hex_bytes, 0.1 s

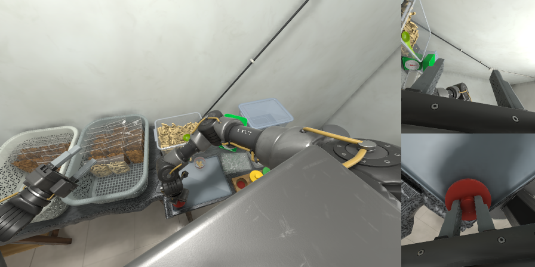R -111 797 207, 0 100 0, 97 0 -25, 22. L -375 429 241, 49 0 87, 0 -100 0, 75. Base. Head -30 52. Camera 839, 0 79 62, 100 0 0

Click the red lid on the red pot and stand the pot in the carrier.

84D81673F800800800FFA800800800800800800524800800800800800
